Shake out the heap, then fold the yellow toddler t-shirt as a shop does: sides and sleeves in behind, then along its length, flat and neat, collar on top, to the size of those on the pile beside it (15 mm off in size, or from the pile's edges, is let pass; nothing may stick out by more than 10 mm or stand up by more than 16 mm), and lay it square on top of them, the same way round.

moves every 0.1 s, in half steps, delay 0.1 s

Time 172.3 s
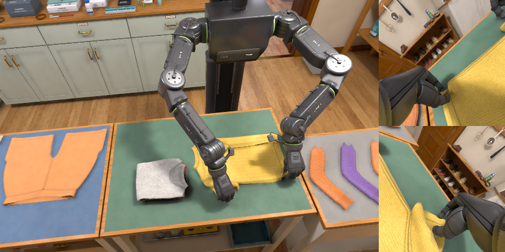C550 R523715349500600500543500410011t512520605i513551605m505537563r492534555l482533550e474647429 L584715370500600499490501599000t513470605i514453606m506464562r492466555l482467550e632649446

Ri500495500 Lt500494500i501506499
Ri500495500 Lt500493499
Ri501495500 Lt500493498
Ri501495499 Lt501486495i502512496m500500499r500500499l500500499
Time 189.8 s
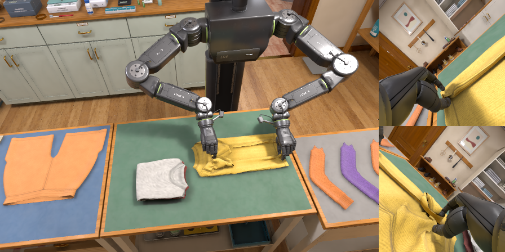C550 R514710392506593463517462409013t512521605i512557606m505536562r492534555l482533550e439651450 L583713389504591460491540591009t512476604i513445605m506464562r492466555l482467550e645656457

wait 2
R500492504509500500500 L499498511513500501500
R500484504517500503500 L498498520528500504500
R499476502526500503500 L497496530537500504500
R500470500529500505500 L495494534539500504500
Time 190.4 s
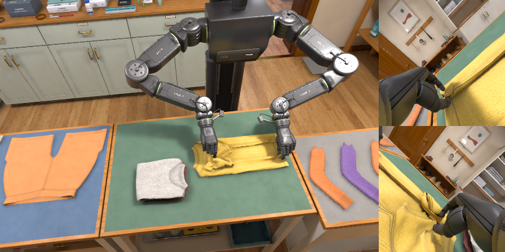C550 R513709392506594467517466407010t512524605i513555605m506536563r492534556l482533550e438650450 L583713391503594466491534594009t512476604i513445605m506464562r492466555l482467550e645655457

R500464500531500506500 L496492537539500504500e501470494
R499456497531500506500 L497486535537500504500e501468494
R496448486529500505500 L498468529530500503500e505464496
R495440476527500506500 L498446520522502501500e505458496
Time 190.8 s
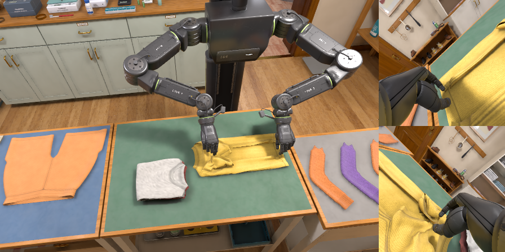C550 R513704392503599484518484403010t512524605i513555605m506536563r492534556l482533550e439643448 L582712397501599489490512599009t512476604i513445605m506464562r492466555l482467550e646650456

R493440471522500505500 L501434510513504501500e507456499
R493442471515500502500 L503432504507506499500
R492446473509500500500 L501434498504506500500
R494450474e507472495 L498434495502508501500
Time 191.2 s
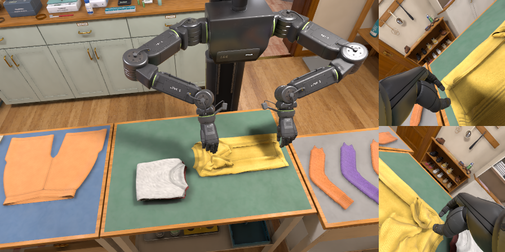C550 R512694388500600498518498402010t512524605i513555605m506536563r492534556l482533550e441635446 L582702400500600499492501600009t512476604i513445605m506464562r492466555l482467550e648642456

R494452474 L497436489500510500500
R494454474 L497436485500510500500
R494456474 L498438478500510500500
R494458474 L497438473500510500500
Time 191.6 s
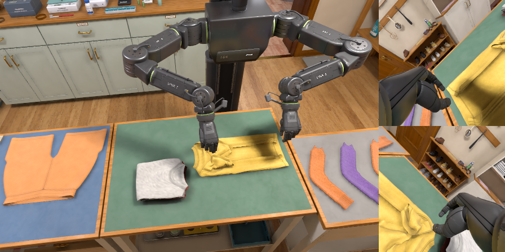C550 R511685383501600500518500402010t512524605i513555605m506536563r492534556l482533550e442631445 L582691398500600500497500600009t512476604i513445605m506464562r492466555l482467550e649637456

R496460475 L495440468500510500500
R496462475 L495440463500510500500e485468489
R497466473 L494440458500510500500
R497470476 L495444456498510499500
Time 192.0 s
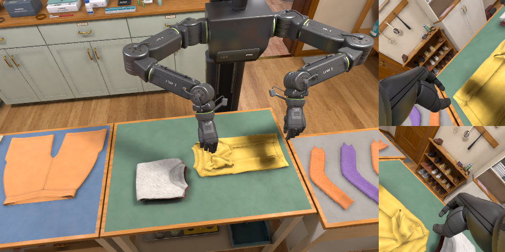C550 R510679378501600500518500402010t512524605i513555605m506536563r492534556l482533550e443628445 L581681393500600500503500600009t512476604i513445605m506464562r492466555l482467550e647632455

R500480484 L497462469
L499480486
L501494498499500502500
hold
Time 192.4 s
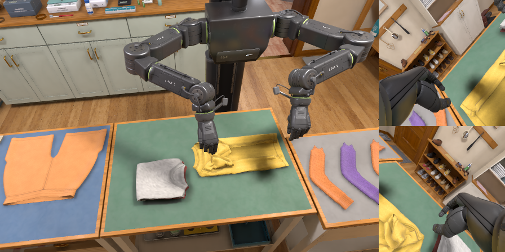C550 R510675374500600500518500402010t512524605i513555605m506536563r492534556l482533550e445627444 L580673386500600500508500600009t512476604i513445605m506464562r492466555l482467550e645629454

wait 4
L501500503
hold
hold
R469502519500486500500 L466508499500512500500t500507500i500494500
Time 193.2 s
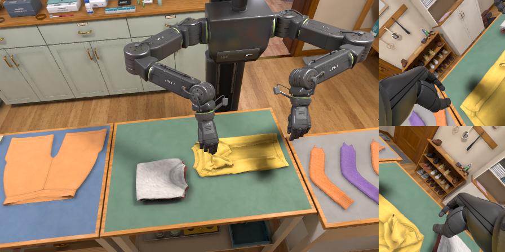C550 R510675374500600500518500402010t512524605i513555605m506536563r492534556l482533550e445627444 L580673386500600500508500600009t512476604i513445605m506464562r492466555l482467550e645629454

R437506538499474502500 L433516497500524500500
R416510552500464500500e425510573 L405522493501532498500
R414512555500462500500 L400524495501534498500
R424514554500460500500 L403530494500536500500e440512464
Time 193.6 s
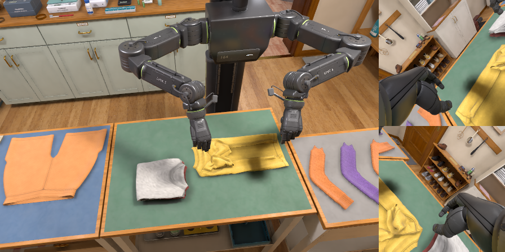C550 R502676379500600500530500405010t512524605i513555605m506536563r492534556l482533550e436628451 L571676385500600500519500598018t512483604i513439605m506464562r492466555l482467550e640630450

R436516554500460500500 L409534495499534502500
R443520553502460501500 L412536494497532501500
R449522554502462501500 L411538496497528501500
R451526555500462500500 L411544499497528501500
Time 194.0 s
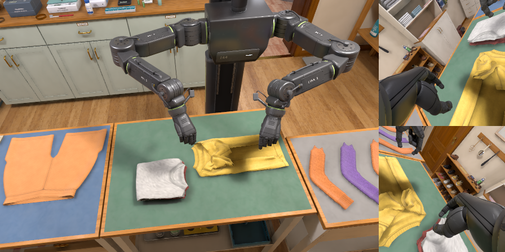C550 R489679388500600499552499414010t512524605i513555605m506536563r492534556l482533550e426632464 L554682384501600501539499592019t512483604i513439605m506464562r492466555l482467550e629633444

R455528555500462500500 L411548499499526502500
R463532555501462498500 L415552501499526502500
R469532551503464499500 L422552500499524502500e433534485
R481524535502476501500 L447536500e453520490
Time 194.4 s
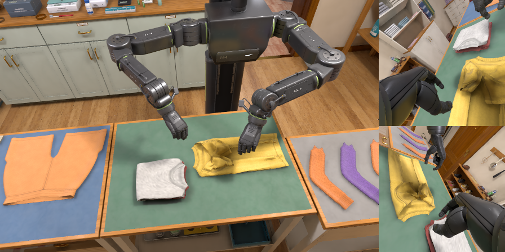C550 R481684397500600499570499428010t512524605i513555605m506536563r492534556l482533550e421635474 L538690383501600501553499585019t512483604i513439605m506464562r492466555l482467550e617639439

Re497502510 L474518502497508501500
R501502507500496500500
hold
hold
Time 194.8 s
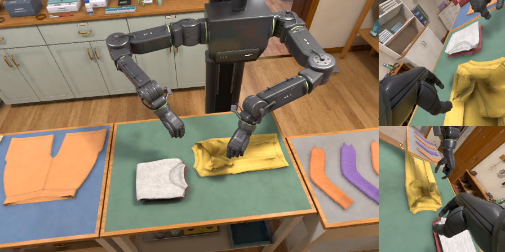C550 R478687401500600499577500436010t512524605i513555605m506536563r492534556l482533550e420636478 L531695383501600500559500581019t512483604i513439605m506464562r492466555l482467550e611640438

hold
L499512497499502502500t500497500i500502500
L497524494
L495534493498504503500t501491499i501508499m500499498r500500499l500500499
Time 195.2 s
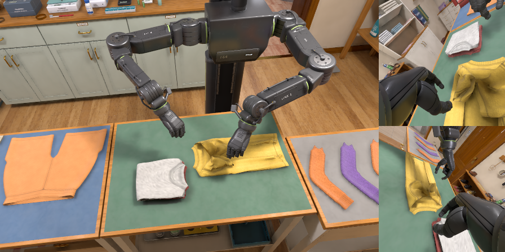C550 R478687402500600500577499437010t512524605i513555605m506536563r492534556l482533550e420636478 L531695383500600500560500580018t512483604i513439605m506464562r492466555l482467550e611641438

L497536494498504503500t500499500i500501500m499499500r500500501l500501500
L497536496496504503500t501493499i501507499m500500499r500500499l500500499
L498538499496504503500t499503501i499497501m500500501r500500501l500500501
L499536502
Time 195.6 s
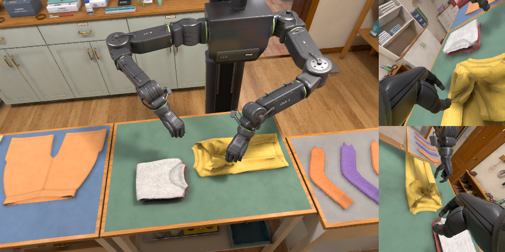C550 R478687402500600500577500437010t512524605i513555605m506536563r492534556l482533550e420636478 L530702381499600499561502579011t513477604i513444605m505463562r492466555l482468550e610645438

L499538502
L499536502t500502500
L501534503l500500499
L502524501
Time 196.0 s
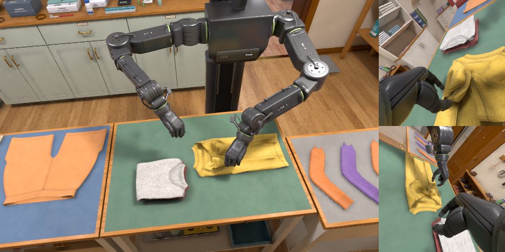C550 R478687402500600500577499437010t512524605i513555605m506536563r492534556l482533550e420636478 L530708381498600498562503578015t512480605i513441606m505463562r492466556l482467551e609649438

hold
hold
hold
hold
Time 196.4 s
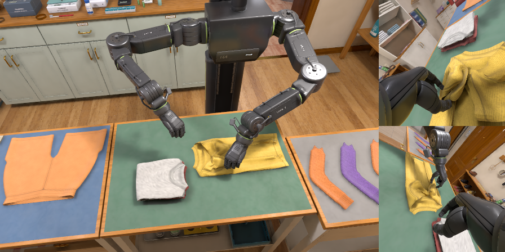C550 R478687402500600500577499437010t512524605i513555605m506536563r492534556l482533550e420636478 L530712381498600498562503578016t512480604i513441606m505463562r492466556l482467550e608651439

L503498504
Lt500497500i500504500
Lt500495500i500506500
Lt500495500i500506500
Lt500496500i500506500
Lt500496500i501506500
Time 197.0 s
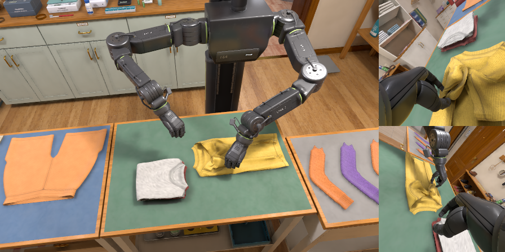C550 R478687402500600500577499437010t512524605i513555605m506536563r492534556l482533550e420636478 L530712381498600498562503578008t513476604i513447606m505463562r492466556l482467550e608651439

Lt500496500i501507500
Lt500496500i501507500
Lt500496500i501507499
Lt500495500i501507498
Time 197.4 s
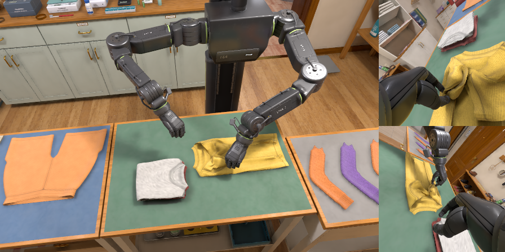C550 R478687402500600500577499437010t512524605i513555605m506536563r492534556l482533550e420636478 L530712381498600498562503578000t513471605i514454606m505463562r492466556l482467550e608651439

Lt500495500i501506498
Lt500494500
Lt500493500
Lt500493498i500503499
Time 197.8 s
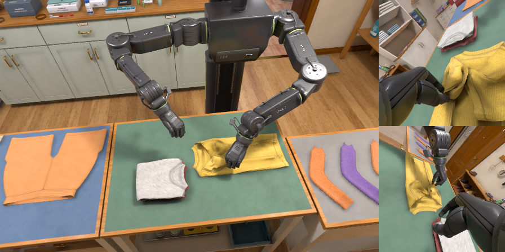C550 R478687402500600500577499437010t512524605i513555605m506536563r492534556l482533550e420636478 L530712381498600498562503578000t512470606i514457605m505463562r492466556l482467550e608651439

Lt501486495i502511496m500500499r500500499l500500499
Lt502480491i503518492m500500497r500500497l501500498
Lt503477491i504520491
Lt503478491m500500497r500500498l501499498
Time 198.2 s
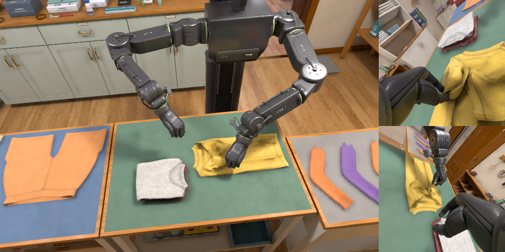C550 R478687402500600500577499437010t512524605i513555605m506536563r492534556l482533550e420636478 L530712381498600498562503578000t512468605i515457606m505463560r492466554l482467548e608651439

Lm500500497r500500498l501500498
Lr500500498l500500498
Lm500500497r500500498l500500498
Lr500500498l500500498
Lm500500498r500500498
Lm500500498r500500498l500499498
Lr500499498
